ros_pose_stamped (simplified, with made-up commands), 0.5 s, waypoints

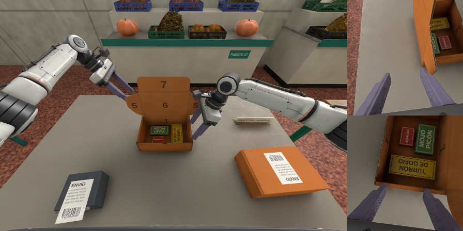R 484 -91 90, 0 33 -95, 100 1 0, 79. L 632 223 175, 3 -51 -86, -100 -2 -3, 64. Base. Head 0 48. Camera 146 0 555, 67 0 -74, 0 -100 0
right_pose: {position: {x: 0.4837, y: -0.0910, z: 0.0900}, orientation: {x: -0.695, y: -0.700, z: -0.117, w: 0.117}}
right_gripper: {position: 0.0794}
left_pose: {position: {x: 0.6319, y: 0.2226, z: 0.1746}, orientation: {x: 0.687, y: -0.676, z: 0.199, w: 0.177}}
left_gripper: {position: 0.0638}
base: {forward: 0.0000, left: 0.0000, turn_left: 0.000}
head: {pan: 0.001, tilt: 0.836}

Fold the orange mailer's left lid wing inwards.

right_pose: {position: {x: 0.4838, y: -0.0926, z: 0.0751}, orientation: {x: -0.697, y: -0.701, z: -0.111, w: 0.108}}
left_pose: {position: {x: 0.6117, y: 0.2194, z: 0.1723}, orientation: {x: 0.686, y: -0.678, z: 0.192, w: 0.184}}
